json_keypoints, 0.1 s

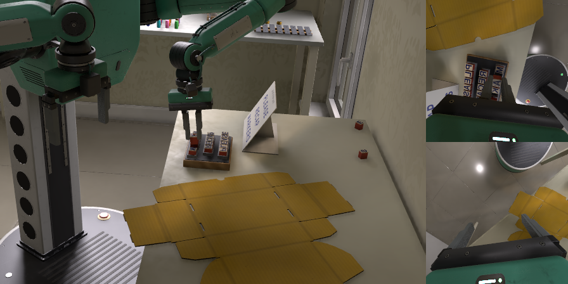R 459 -352 274, 0 0 -100, 0 100 0, 110. L 410 75 78, 18 -5 -98, -84 -53 -13, 19. Base. Camera 1194 -988 754, -50 73 -47, 81 58 6
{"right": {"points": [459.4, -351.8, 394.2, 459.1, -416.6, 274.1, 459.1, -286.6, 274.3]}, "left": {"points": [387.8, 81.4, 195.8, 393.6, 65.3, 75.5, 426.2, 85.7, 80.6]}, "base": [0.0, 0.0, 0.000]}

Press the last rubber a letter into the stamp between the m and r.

{"right": {"points": [459.4, -352.0, 394.2, 459.0, -416.8, 274.1, 459.1, -286.8, 274.3]}, "left": {"points": [388.2, 80.9, 192.4, 402.1, 69.4, 73.4, 418.9, 79.9, 76.0]}}
